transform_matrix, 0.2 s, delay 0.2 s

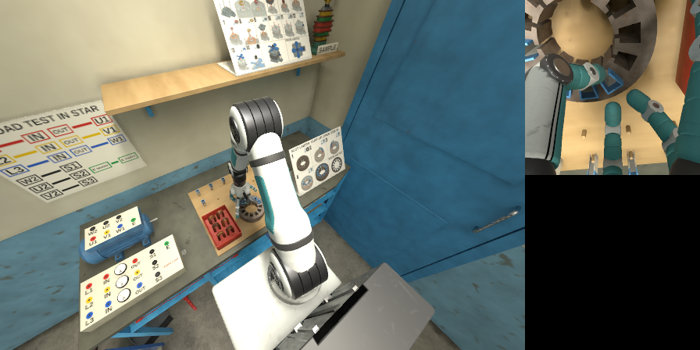R 511 -61 79, -2 2 -100, 87 49 -1, 31, tips 0 -24 146, 95 -31 142, 13 19 146, -13 19 146, -95 -31 142. Base. Camera 8 143 886, 55 -37 -75, -56 -83 0
matrix: -0.487 0.873 -0.018 0.511 0.873 0.487 0.019 -0.061 0.026 -0.006 -1.000 0.079; gripper: 0.031; thumb: 0.000 -0.024 0.146; index: 0.095 -0.031 0.142; middle: 0.013 0.019 0.146; ring: -0.013 0.019 0.146; little: -0.095 -0.031 0.142
base: 0.000 0.000 0.000

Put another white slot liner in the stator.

matrix: -0.340 0.940 -0.009 0.552 0.940 0.340 0.015 -0.004 0.017 -0.003 -1.000 0.108; gripper: 0.035; thumb: 0.000 -0.025 0.146; index: 0.111 -0.036 0.130; middle: 0.016 0.022 0.146; ring: -0.015 0.021 0.146; little: -0.112 -0.036 0.130
